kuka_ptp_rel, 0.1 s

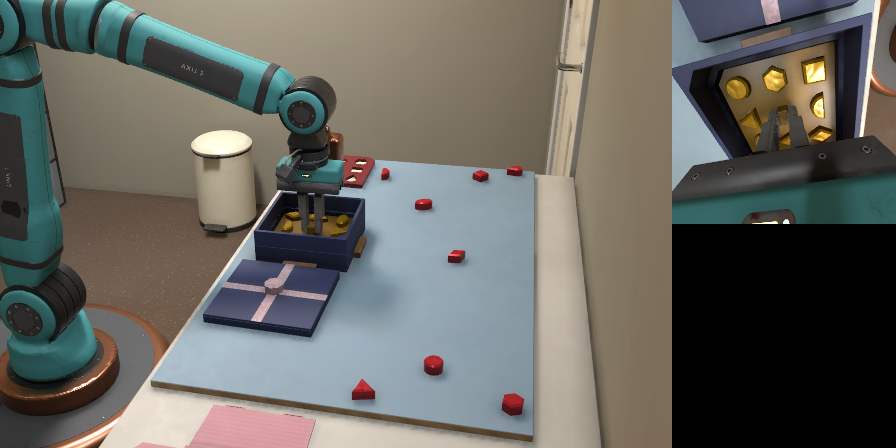R joints -9 0 108 0 71 -89, 641 91 55, 0 0 -100, -99 -14 0, 14. Base. Camera 1129 -1039 695, -32 83 -46, 93 36 -1

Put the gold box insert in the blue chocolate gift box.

PTP_REL {A1 0.00, A2 0.07, A3 0.15, A4 -0.01, A5 -0.18, A6 0.01}
GRIP(10.9)
